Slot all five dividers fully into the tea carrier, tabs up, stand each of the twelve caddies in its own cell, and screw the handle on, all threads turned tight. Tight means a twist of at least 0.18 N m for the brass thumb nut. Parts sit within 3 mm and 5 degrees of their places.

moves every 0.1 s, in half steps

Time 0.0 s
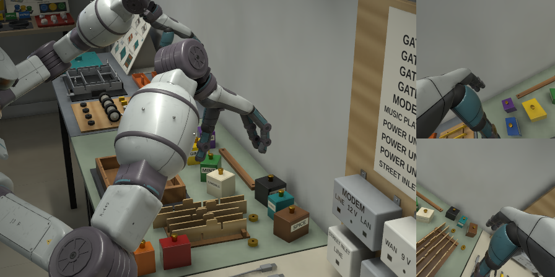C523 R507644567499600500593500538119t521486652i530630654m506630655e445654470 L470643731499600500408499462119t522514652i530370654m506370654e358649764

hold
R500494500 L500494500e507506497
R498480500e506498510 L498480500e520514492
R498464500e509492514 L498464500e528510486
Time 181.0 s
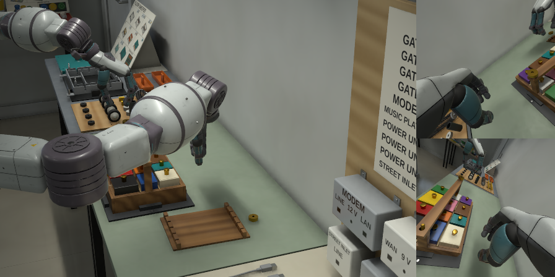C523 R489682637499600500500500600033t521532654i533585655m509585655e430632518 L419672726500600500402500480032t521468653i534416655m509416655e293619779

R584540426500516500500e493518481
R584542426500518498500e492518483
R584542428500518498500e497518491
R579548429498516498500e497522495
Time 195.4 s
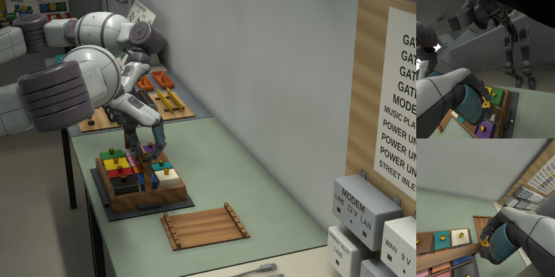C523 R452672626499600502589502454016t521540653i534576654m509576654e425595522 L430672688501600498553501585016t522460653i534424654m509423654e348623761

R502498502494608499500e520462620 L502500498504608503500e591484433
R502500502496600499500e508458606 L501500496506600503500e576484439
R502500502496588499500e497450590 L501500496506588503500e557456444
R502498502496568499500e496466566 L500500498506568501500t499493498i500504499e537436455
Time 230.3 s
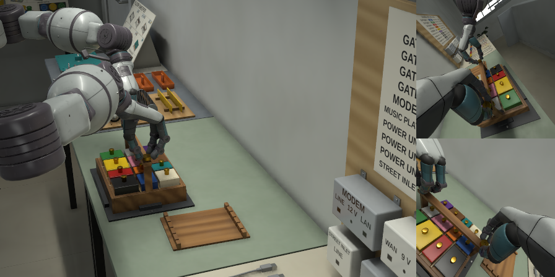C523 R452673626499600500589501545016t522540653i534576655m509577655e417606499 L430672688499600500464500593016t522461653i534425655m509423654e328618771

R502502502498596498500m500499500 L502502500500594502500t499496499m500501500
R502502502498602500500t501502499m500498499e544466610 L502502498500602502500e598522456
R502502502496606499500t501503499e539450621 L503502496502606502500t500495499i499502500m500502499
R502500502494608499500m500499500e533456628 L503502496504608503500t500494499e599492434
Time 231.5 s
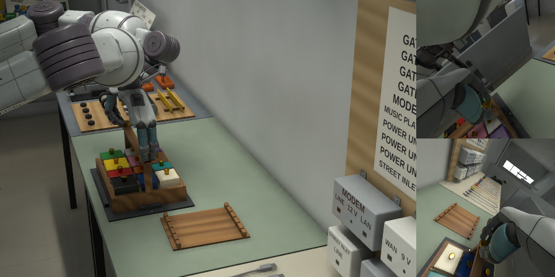C523 R452673626500600500524500403016t522540653i534576654m509576654e427584548 L431672688499600499599501516017t522461653i534424655m509423654e366610745

Rt501506499i499498500
R500500500 L500500500502500500500t499497499
Rt501503500i500499500m500499500
R500502498500502500500t500500499i500500499m500499500 L500502498502502500500t500499500i500501500e501484494
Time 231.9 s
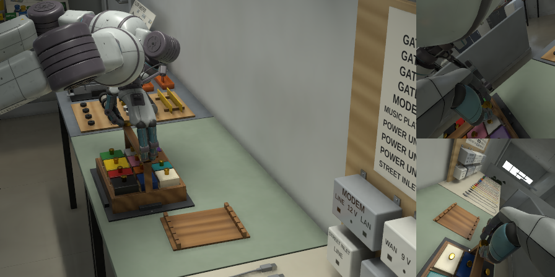C523 R452672627500600500524500403016t522540653i534576655m509577654e427584549 L431672688499600499599501515018t522461653i534424655m509423654e366610745

R500502498500504500500t500499500m500501500 L500500498502504500500t500501500i500499500m500499500e501478492
R500500498t500499500i500501500 Le499478494
Rt500499500i500502500m500502500 L500500500t500501500i500498500m500498500
R500500500t500499500m500502500 Lt500502500m500498500
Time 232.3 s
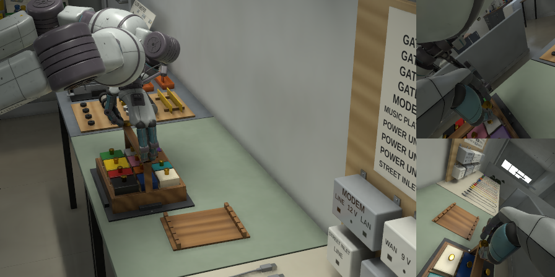C523 R452672626500600500522500402019t521538653i534577654m509578654e427584549 L431672688499600500599501513020t522463653i534422655m510422654e367606743

R500500502500494500500t500496500i500504500m500504500 L500500502500494500500t500505500i500495500m500496500e496492501
R498500502500480500500i500503500 L500498502500478500500i500496500m500497500
R498498502500460500500e493490481 L499496504500458500500t499502500i500496500
R498498500500436500500i500501501 L497496504498436500500
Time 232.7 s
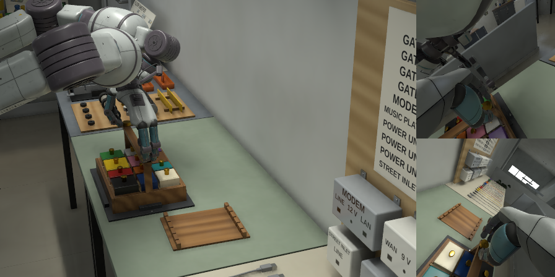C523 R452673627500600499537500407026t521534653i534580654m509581654e426583547 L431672688499600501595501530028t522467653i534418655m510419654e365606745

R498496500500418500500i500501501m500501500e487492441 L497496504498418500500
R498496498500408500500e482492420 L498496502498406500500i500500499
R496498497502402500500i500501500e485520397 L498496500498402500500
R496498497502398500500e488550381 L498496500498400500500
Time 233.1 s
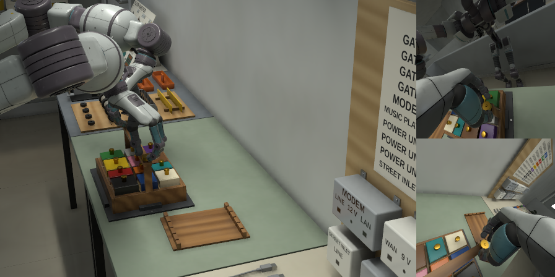C523 R452672627499600499587500451028t521534653i534582655m509582654e423584531 L430671688498600501557501582028t521467653i534418654m510418654e352606755

R501500496502398500500 L500498500498400500500
R501500496504402501500e469546380 L500500502498400498500m500499500e405492553
R500500498504404501500 L498500502498404498500
R498500498504408501500e464542402 L496496501497408495500e414468532
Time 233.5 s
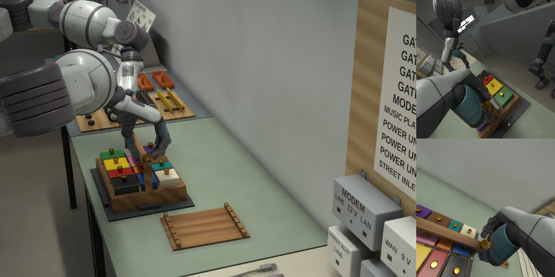C523 R452672626499600498597501523028t521534653i534582655m509582654e418594508 L430672688497600501486499599029t521466653i534417654m510418654e334603765

R501500496504414501500 L498498500497414495500
R503498496504422501500 L498498498498422498500
R504500499504428503500e481528455 L498500498498428498500
R504500499504434503500 L500498500501436496500
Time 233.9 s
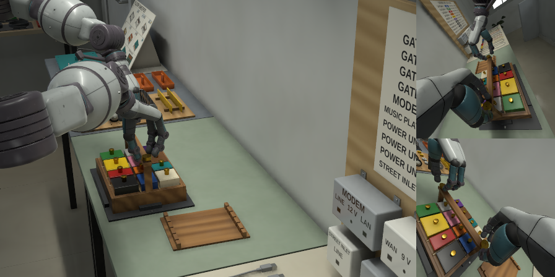C523 R452672626500600498567502574028t521534653i534582655m509582654e413600495 L430672688497600499432499573029t521466653i534417654m510417654e322593767

R504500499504440503500 L498498500500442498500
R502500498504446503500 L498498498500446498500e487450482
R502500500504448503500e509546495 L498500498500448498500e493478491
R502500502502448502500 L498502500502446498500e500502500
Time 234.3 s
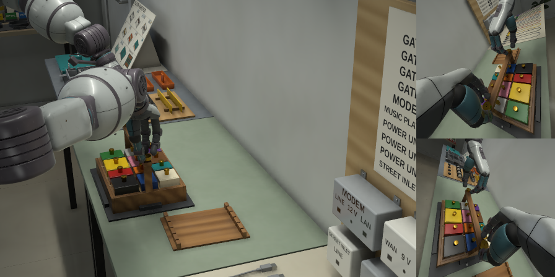C523 R452672626501600499530500595028t521534653i534582655m509582654e413607492 L429672688498600498408499539029t521466653i534417654m510417654e319583764

R504502501500442502500 L500500500502442500500e509520507
R502500500500436502500 L502500500500436498500e521534509
R502502500500428502500 L502500500502428498500e540548506
R502502500499420504500 L502500498502420500500e559554499
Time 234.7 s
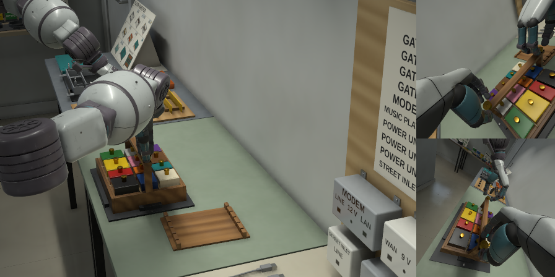C523 R452672626501600499490501599028t521534653i534582655m509582654e418614497 L429672688498600498400498499029t521466653i534417654m510417654e323590765

R504502501499410504500 L502500498502410500500e578528477
R504500503500402502500 L502502498504402501500
R502500502498400502500 L503500496504400501500e599468434
R500500502497400504500 L503498496504400501500
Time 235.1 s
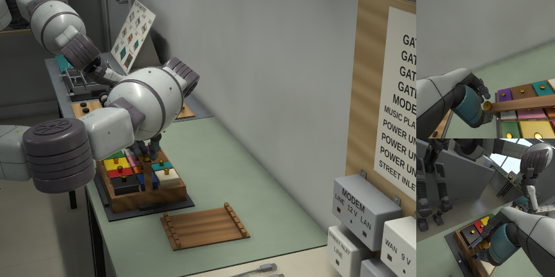C523 R453672626501600501429500570028t521534653i534582655m509582654e427620513 L430672688499600498424498435029t521466653i534417654m510417654e340591758

R499500504496398501500e539498607 L502500498504400503500e594472423
R501502504496400501500e531482604 L502502498504400503500e585466420
R499500504496410501500 L500502500504410503500e571478428
R497502504496422499500e516488571 L500502498503424505500
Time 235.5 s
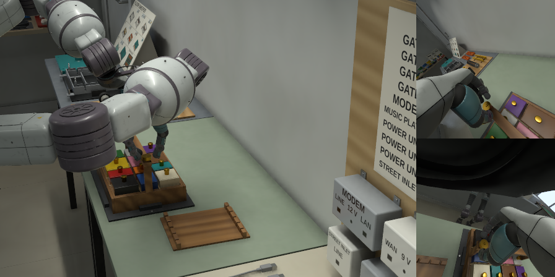C523 R453672626499600501400499504028t521534653i534582655m509582654e434619532 L430672688501600498488498401029t521466653i534417654m510417654e357586743

R499502504496442499500e510480552 L500502498503444505500
R500502502496464499500e503468537 L500504500502462502500
R498502500496482499500 L500502500502482502500
hold
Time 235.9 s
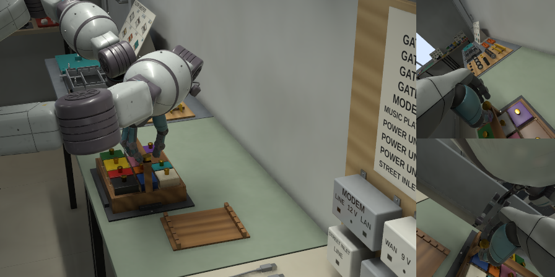C523 R453673626499600500406499466028t521534653i534582655m509582654e434614540 L430673688499600500525500403029t521466653i534417654m510417654e362587739

hold
L500500498500500500500
hold
Rt500502500i500498500m500499500 Lt500498500i500501500m500501500
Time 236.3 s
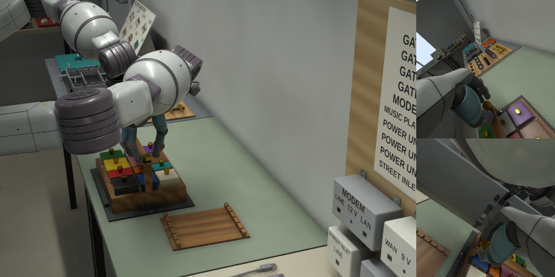C523 R452673626500600499406499466028t521534653i534582655m509582654e435614540 L430672688499600500525500403029t521466653i534417654m510417654e363587738

R500500500500502500500t500506500i500494500m500495500 L500502500t500495500i500504500m500504500
R500500498502506500500 L500502500500502500500t500495500
Rt500505500i500495500m500495500 L500502500t500495500i500504500m500504500
R500502498500504500500t500503499i499498499m500499499 L498502500500504500500t500496500i500504500m500504500
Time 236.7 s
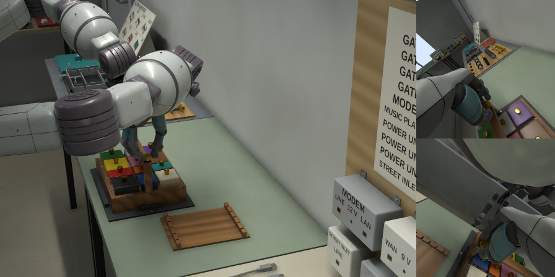C523 R453673626500600500405500468018t521538654i534577655m509577654e434615539 L430673688499600500524500403020t522461653i534422654m510422654e363587738

R500502500t501510497i499495498m500497498 L498502500500504500500t500501500i500501500m500501500
R500500500500506500500t502518494i498492497m499494497 L500500500500506500500t500494498i499501499m499502499
R500500500500512500500t503519494i499491497m499493497 L500500500500512500500t501487496i499504499m499504498
R500500500500524500500e495496481 L500500500500524500500t501481494i499507498m499507497
